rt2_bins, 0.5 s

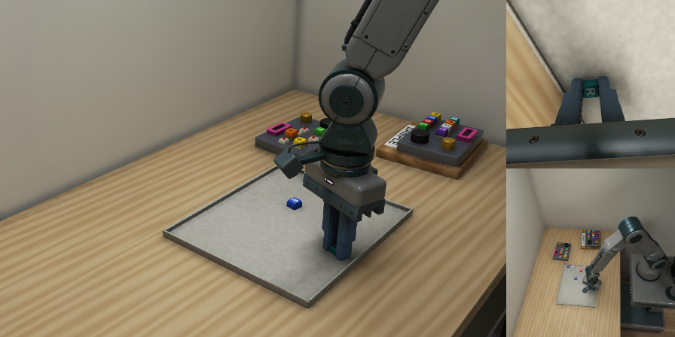R 425 138 837, 0 0 -100, 94 -33 0, 17. Base. Camera 81 780 1318, 54 -71 -45, -79 -62 2

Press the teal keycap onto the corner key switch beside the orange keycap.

0 131 125 147 128 128 130 229 128 128 128
